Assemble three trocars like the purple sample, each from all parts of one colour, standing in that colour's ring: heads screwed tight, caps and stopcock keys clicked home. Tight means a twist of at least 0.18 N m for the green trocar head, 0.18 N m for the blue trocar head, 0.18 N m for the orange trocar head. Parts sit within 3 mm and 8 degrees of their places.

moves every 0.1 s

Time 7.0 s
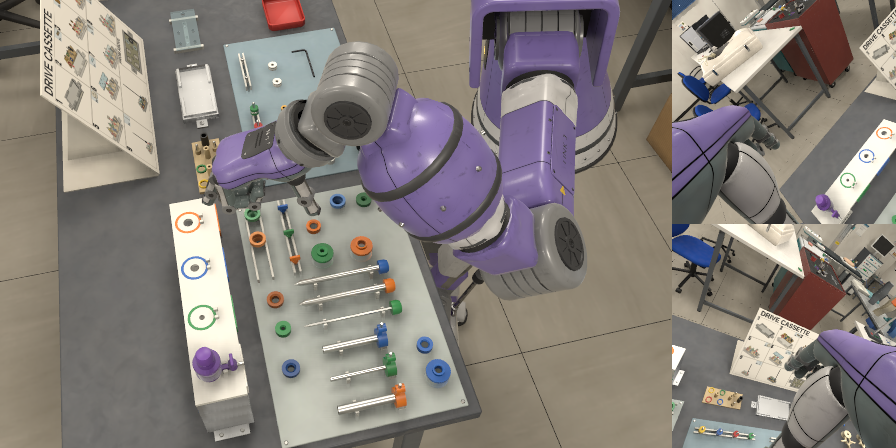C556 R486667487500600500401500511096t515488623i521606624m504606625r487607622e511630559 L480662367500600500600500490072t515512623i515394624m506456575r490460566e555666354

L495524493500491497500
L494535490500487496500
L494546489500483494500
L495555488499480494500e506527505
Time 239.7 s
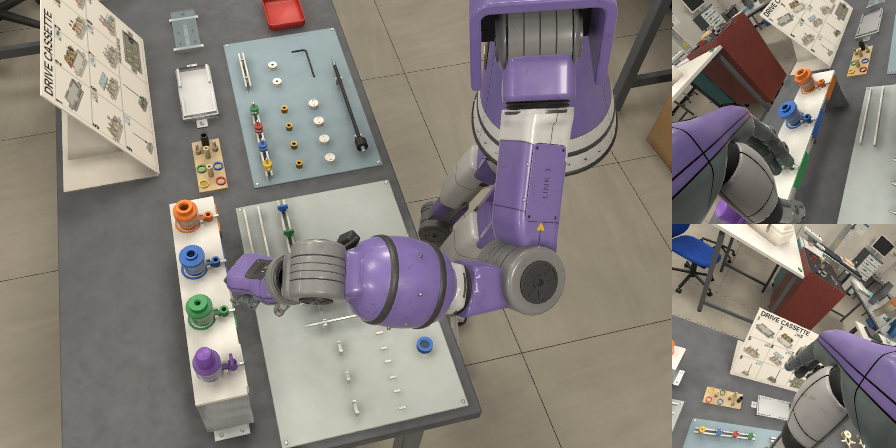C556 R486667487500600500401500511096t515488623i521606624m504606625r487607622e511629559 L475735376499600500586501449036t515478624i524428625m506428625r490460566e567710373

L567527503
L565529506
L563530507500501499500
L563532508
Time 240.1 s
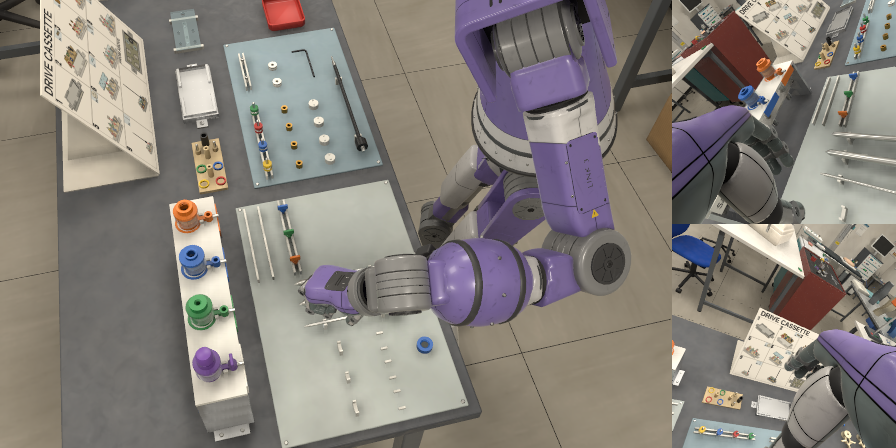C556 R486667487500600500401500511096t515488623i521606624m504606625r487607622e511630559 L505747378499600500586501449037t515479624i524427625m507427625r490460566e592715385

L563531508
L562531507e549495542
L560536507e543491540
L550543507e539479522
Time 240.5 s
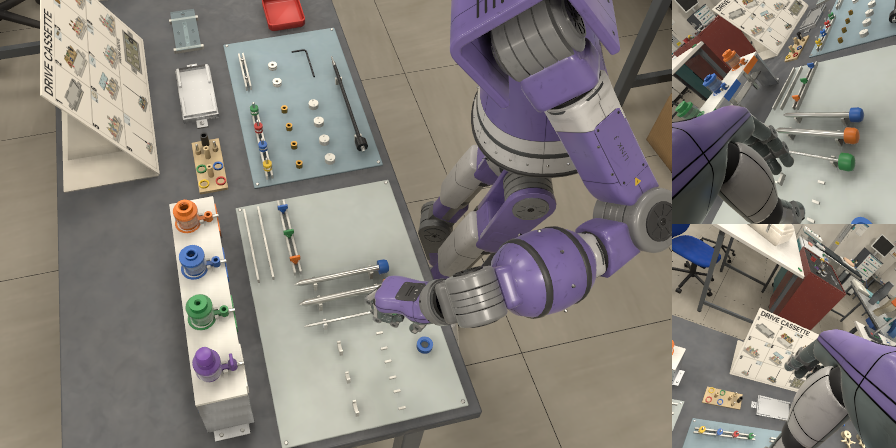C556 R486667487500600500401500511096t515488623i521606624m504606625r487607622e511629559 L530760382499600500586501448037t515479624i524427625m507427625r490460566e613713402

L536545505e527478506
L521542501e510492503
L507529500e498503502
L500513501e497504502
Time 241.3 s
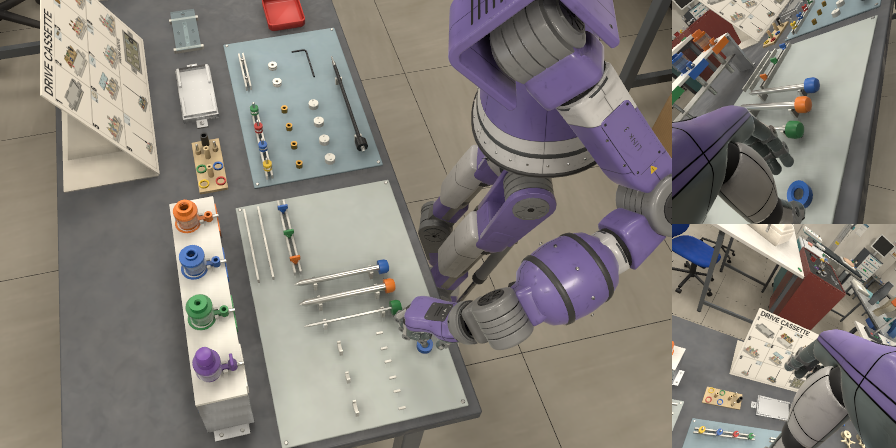C556 R486667487500600500401500511096t515488623i521606624m504606625r487607622e511629559 L540777383500600500585500448037t515479624i524427625m507427625r490460566e619709404

hold
L500506500
L500513499
L500516499
L501514499e498500496
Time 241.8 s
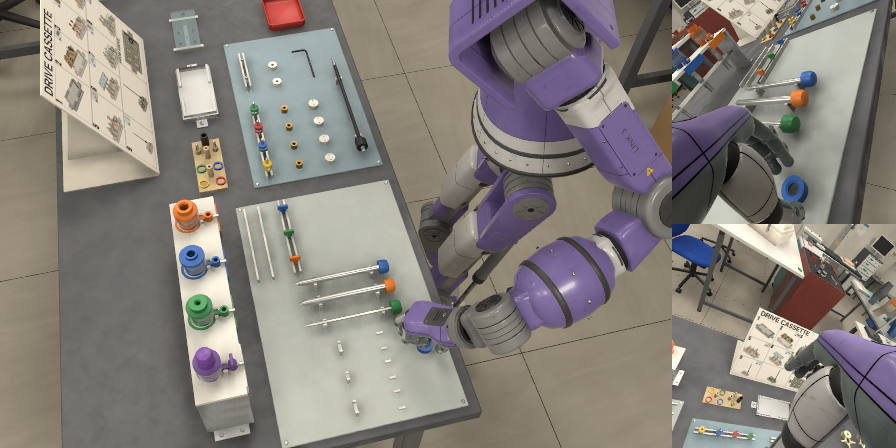C556 R486667487500600500401500511096t515488623i521606624m504606625r487607622e511630559 L540781383500600500586500448037t515479624i524427625m507427625r490460566e618710404

L501508499e499499496
L501503499e500499498
Le500500500
hold
hold
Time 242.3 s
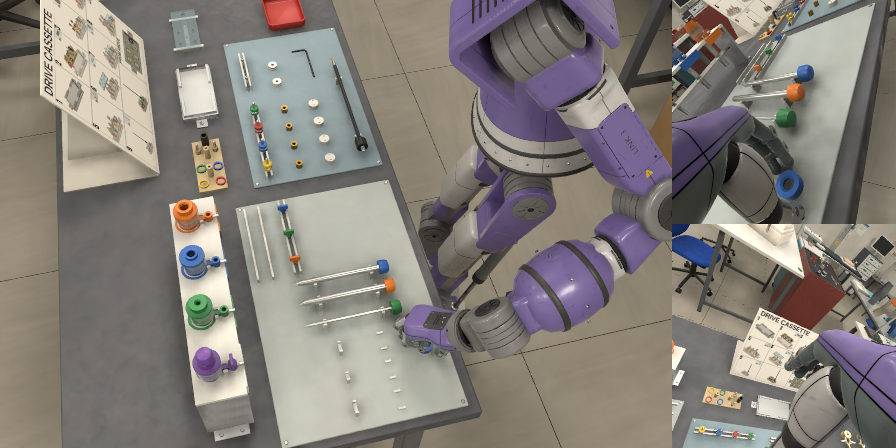C556 R486667487500600500401500511096t515488623i521606624m504606625r487607622e511629559 L540783382500600500585500448037t515479624i524427625m507427625r490460566e617710403

Lt500496500i500502500m500502500
Lt500494500i500505500m500504500
Lm500504500
Lt500495500i500505500m500504500
Lt500495500i500505500m500504500
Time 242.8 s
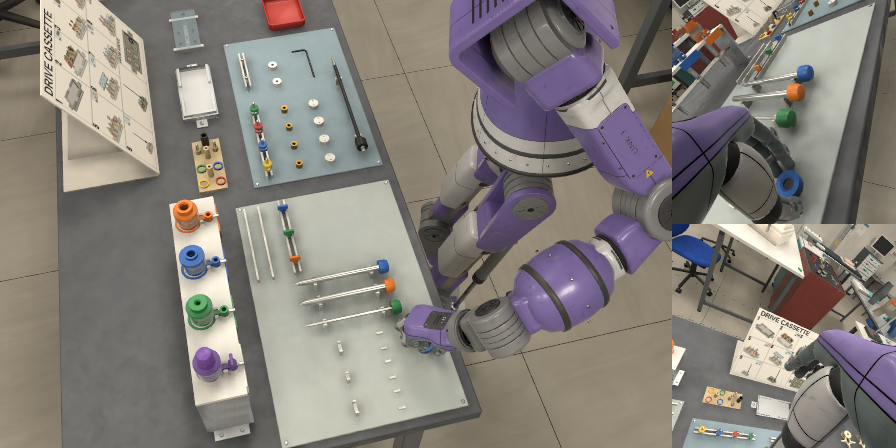C556 R486667487500600500401500511096t515488623i521606624m504606625r487607622e511629559 L541783382500600500585500448027t515474625i524433625m506432625r490460566e617710403

Lt500495500i500505500m500504500
Lt500495500i500505500m500504500
Lt500500499i499500500m500504501
Lt500496499i499502500m500501500
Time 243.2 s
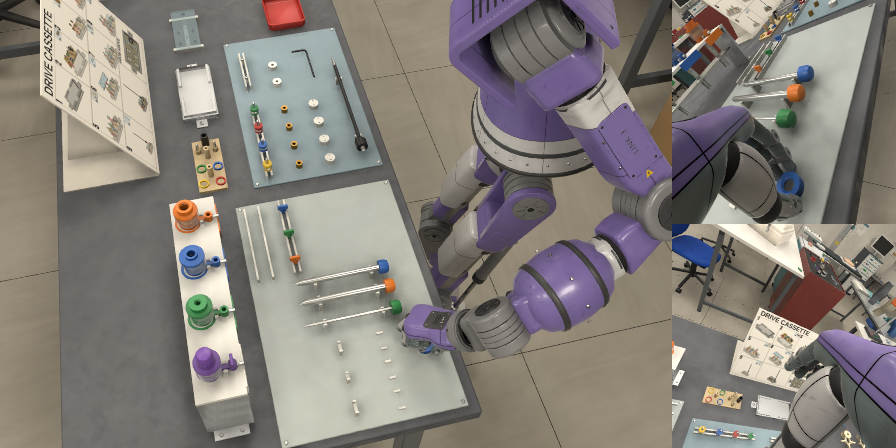C556 R486667487500600500401500511096t515488623i521606624m504606625r487607622e511629559 L540783382500600500585500448023t515473625i524435626m507436626r490460566e618709403

Lt501492498i499504499m500501499r500499498
L500499500r500500497
L500492500t501493499i500503499r500500497
L498481500t500494499r500500497
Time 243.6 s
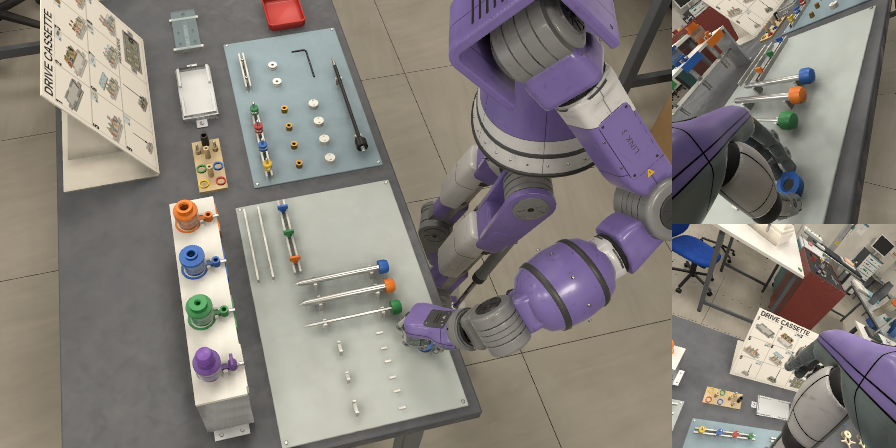C556 R486667487500600500401500511096t515488623i521606624m504606625r487607622e511630559 L540781383500600500586500448022t515471625i524435626m507435625r490460563e618709403

L493466501500499500500
L485456503500496500500r500499498
L471456507500489500500i499504499m500502499r500499498
L458462510500482500500m500503499
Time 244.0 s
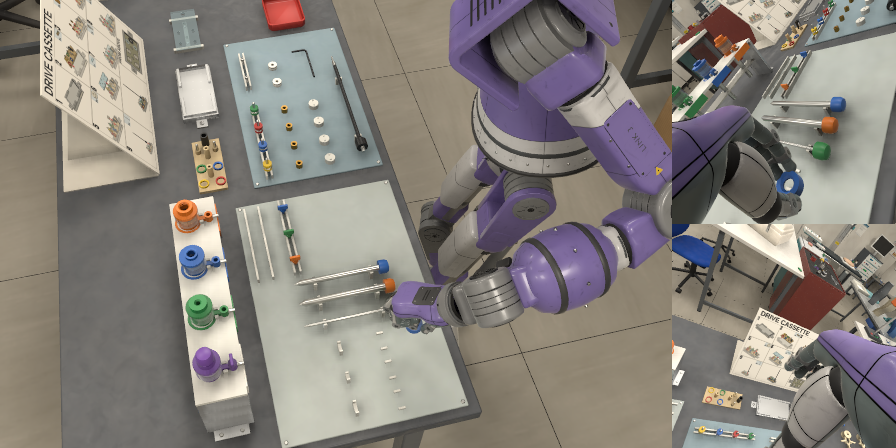C556 R486667487500600500401500511096t515488623i521606624m504606625r487607622e511629559 L532765384500600500590500457022t514471625i524435626m507435625r490459560e620706400

L448469511500479500500t501494499e474524499
L444474513500479500500r500499499e463532501
L442477513501482500500t501493498
L443477513500486501500
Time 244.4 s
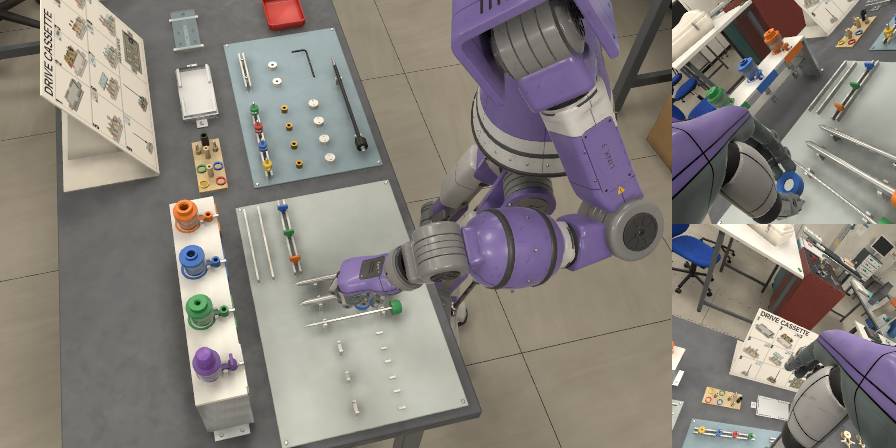C556 R486667487500600500401500511096t515488623i521606624m504606625r487607622e511629559 L509754389501600500599500483021t515471625i524435626m507435625r490458559e606717399

L442477513500491501500
L444477513500497500500
L443478513500504500500e435508479
L442478513500510500500e433501479
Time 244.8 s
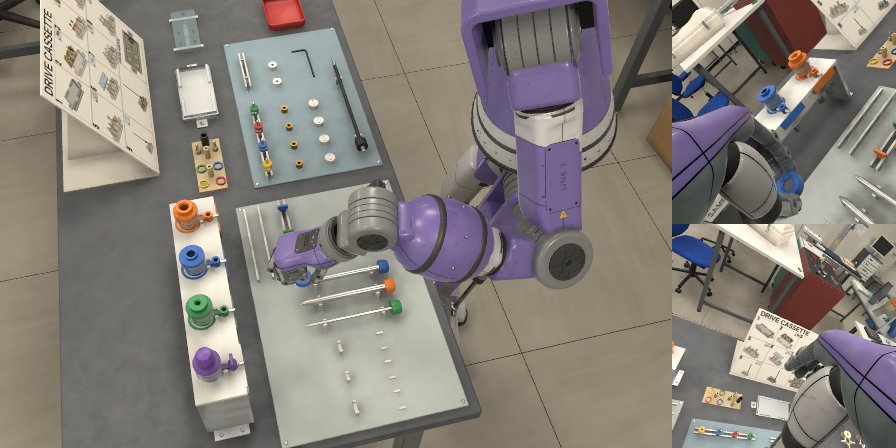C556 R486667487500600500401500511096t515488623i521606624m504606625r487607622e511629559 L486745394501600500599499484021t515471624i524435626m507435625r490458559e581723392

L443482513500515501500e435494481
L441483513500519501500e434487483
L440490513501522500500e433484488
L440493513501522501500e436482496
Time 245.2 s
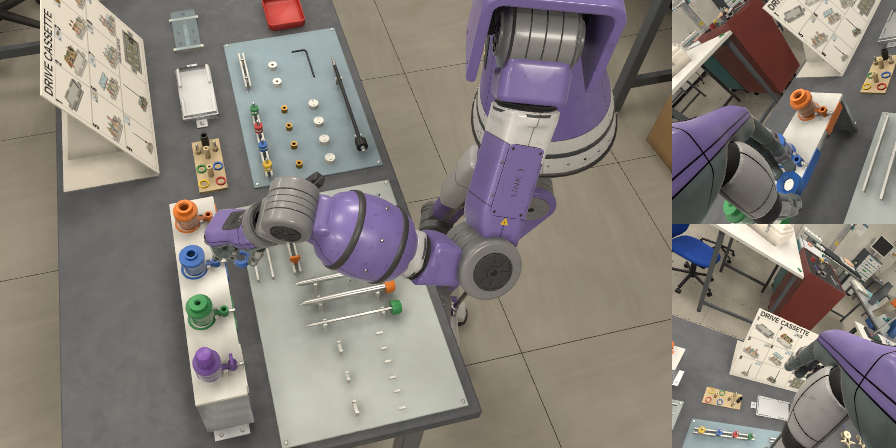C556 R486667487500600500401500511096t515488623i521606624m504606625r487607622e511629559 L462739399501600500591499458021t515471624i524435626m507435625r490458559e553719385

L444500512500515501500e444485506
L450502512500508502500
L465508509
L481511506
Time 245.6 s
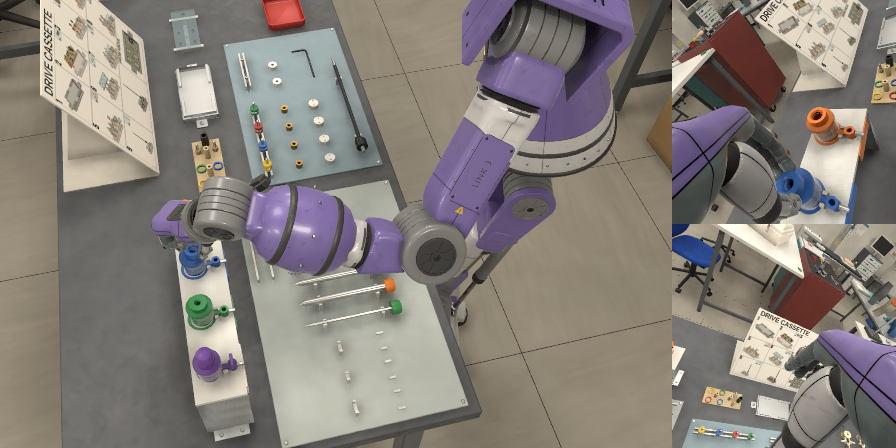C556 R486667487500600500401500511096t515488623i521606624m504606625r487607622e511629559 L444740403501600500586499449021t515471624i524435626m507435625r490458559e534713388

L492509503500501501500
hold
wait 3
L500500501
L500501501
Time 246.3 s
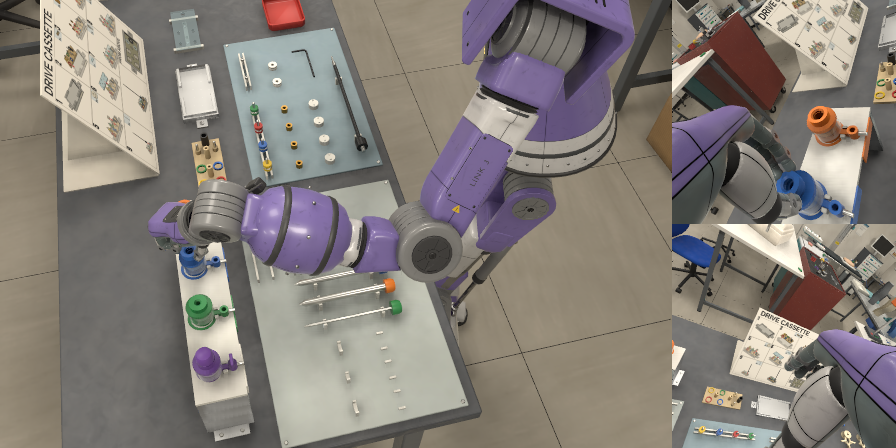C556 R486667487500600500401500511096t515488623i521606624m504606625r487607622e511629559 L443742404500600500585500448021t515471624i524435626m507435625r490458559e533714389

L500504501
L500506501
L501505501
hold
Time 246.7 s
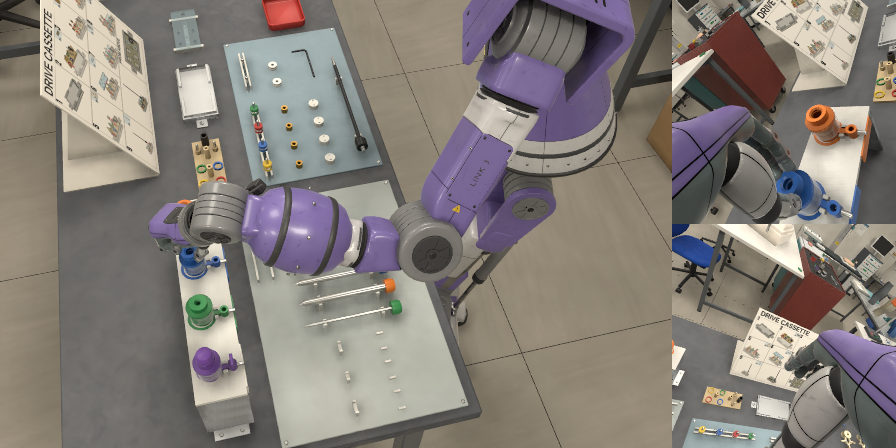C556 R486667487500600500401500511096t515488623i521606624m504606625r487607622e511629559 L443743404500600500585500448021t514471624i524435626m507435625r490458559e533714389

L500502500
hold
hold
hold
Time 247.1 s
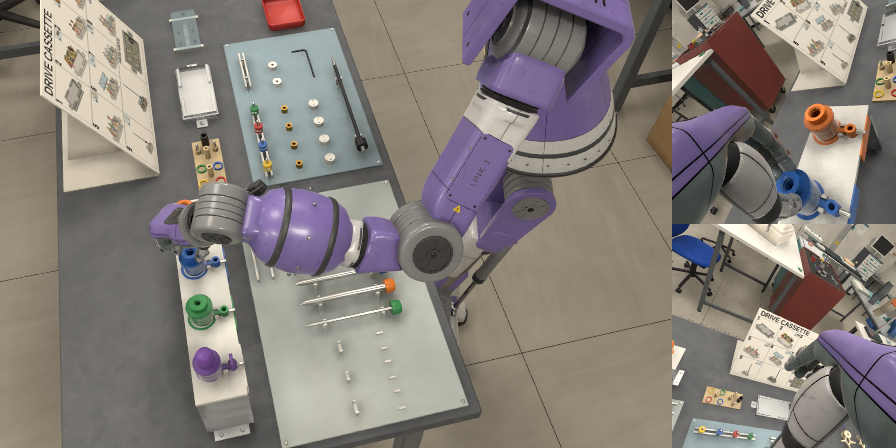C556 R486667487500600500401500511096t515488623i521606624m504606625r487607622e511629559 L443743404500600500585500448021t515471624i524435626m507435625r490458559e533714389

Lt501497499i500502499m500501499
Lt500501500i500501500m500501500
Li500499500m500499500
Lt500501500i500498500m500498500
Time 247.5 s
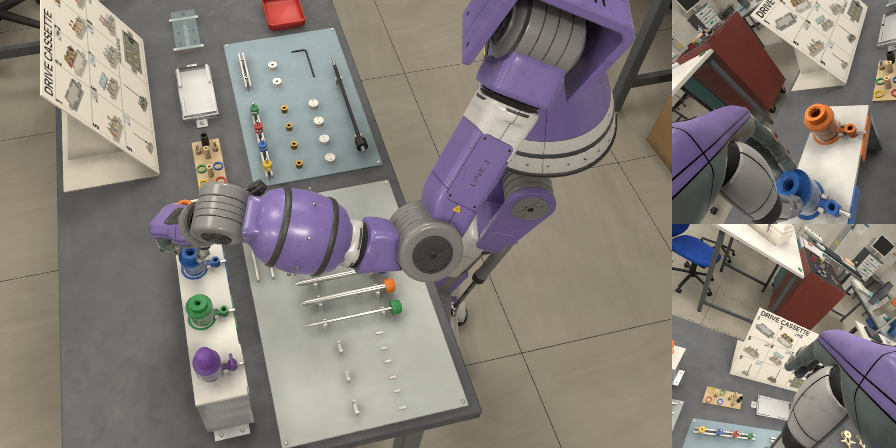C556 R486667487500600500401500511096t515488623i521606624m504606625r487607622e511629559 L443744404500600500585500448023t515473624i524435626m507435625r490458559e533714389

Lt500502500i500497500m500497500
Lt500503500i500497500m500496500
Lt500506500i500493500m500494500r500501503
Lr500501504
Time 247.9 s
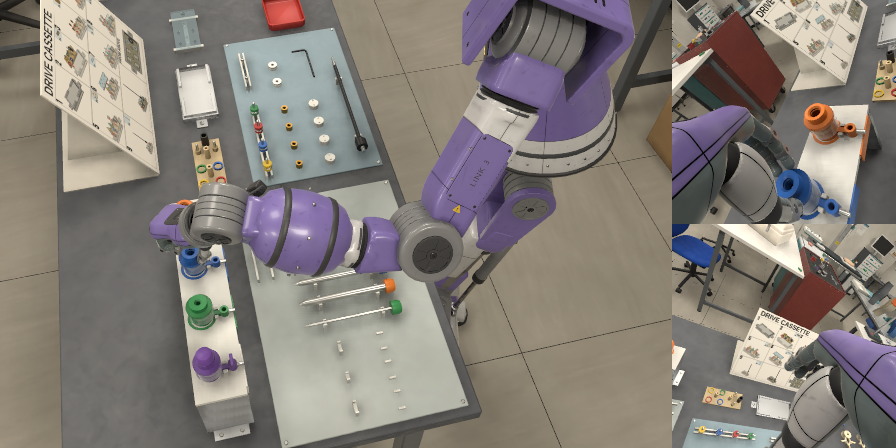C556 R486667487500600500401500511096t515488623i521606624m504606625r487607622e511629559 L443744404500600500585500448034t514477624i524429626m507429625r490459561e533714389

Li500497500r500501505
Lr500501504
L500496500
L500490500
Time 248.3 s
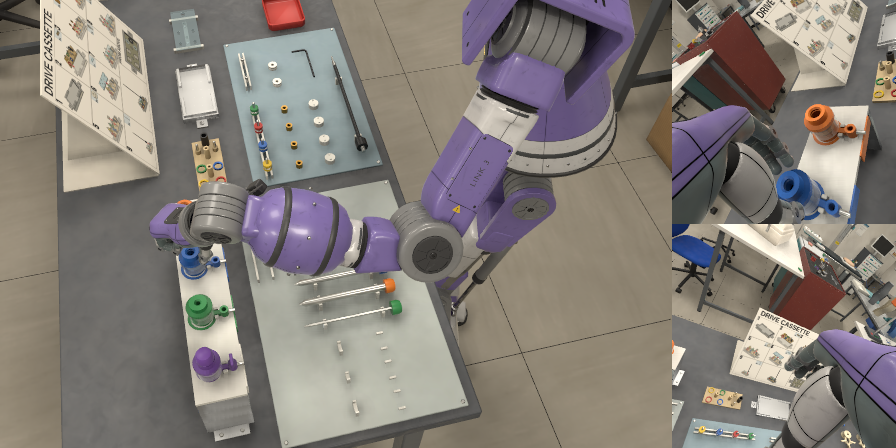C556 R486667487500600500401500511096t515488623i521606624m504606625r487607622e511629559 L443743404500600500585500448037t514479624i524427626m507427625r490460565e533714389

L500488500
hold
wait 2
Lt501497500i500504500m500502501
Lt501495500i500506500m500504501
